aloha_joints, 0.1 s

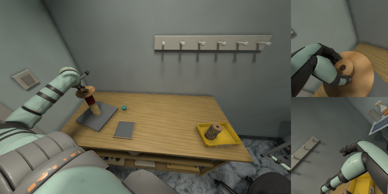R joints -13 25 4 130 29 -23 106, 429 -271 309, 68 72 11, 73 -68 -4, 81, tips 13 -10 103, 18 89 104, 3 90 105. L joints -24 68 40 105 70 -105 126, 290 689 285, 35 5 -94, 12 -99 -1, 39, tips 13 -14 104, 18 -65 105, 3 -66 105. Torso joints 341. Base. Head 33 40. Camera 82 48 678, 62 42 -67, 54 -84 -2
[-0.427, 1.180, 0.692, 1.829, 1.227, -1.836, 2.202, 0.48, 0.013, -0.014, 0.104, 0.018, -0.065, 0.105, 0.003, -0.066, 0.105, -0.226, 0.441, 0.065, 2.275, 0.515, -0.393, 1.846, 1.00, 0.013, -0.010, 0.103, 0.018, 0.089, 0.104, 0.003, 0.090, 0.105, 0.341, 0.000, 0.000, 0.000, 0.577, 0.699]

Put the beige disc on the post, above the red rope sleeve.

[-0.424, 1.163, 0.671, 1.827, 1.197, -1.812, 2.196, 0.30, 0.015, -0.035, 0.099, 0.017, -0.053, 0.103, 0.004, -0.059, 0.103, -0.226, 0.442, 0.065, 2.275, 0.515, -0.392, 1.846, 1.00, 0.013, -0.010, 0.103, 0.018, 0.089, 0.104, 0.003, 0.090, 0.105, 0.341, 0.000, 0.000, 0.000, 0.575, 0.699]
